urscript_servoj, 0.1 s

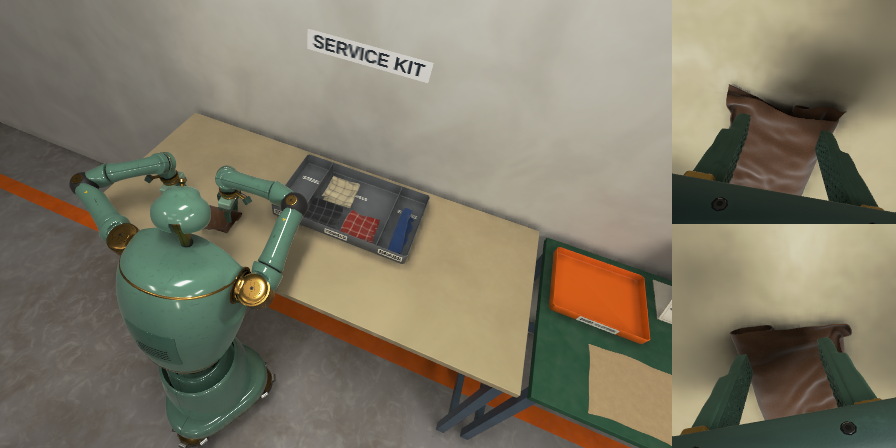R joints 128 5 -96 95 139 -98 20, 466 59 60, -1 6 -100, -99 -13 0, 58. L joints 121 70 -86 128 144 -116 16, 437 277 61, 1 -9 -100, 99 13 0, 58. Torso joints 149. Base. Camera -350 -621 1287, 60 17 -78, 36 -93 7
servoj([2.2340, 0.0854, -1.6709, 1.6566, 2.4327, -1.7035, 0.3518]) # right
rq_move(120) # right
servoj([2.1104, 1.2198, -1.5033, 2.2329, 2.5074, -2.0233, 0.2709]) # left
rq_move(120) # left
set_torso([0.149])
set_base([0.000, 0.000, 0.0000])

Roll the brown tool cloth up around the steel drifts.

servoj([2.2158, 0.0511, -1.6893, 1.5847, 2.4309, -1.7284, 0.3228]) # right
servoj([2.0861, 1.1610, -1.5183, 2.1865, 2.4596, -2.0263, 0.2763]) # left
set_base([0.000, 0.000, 0.0005])
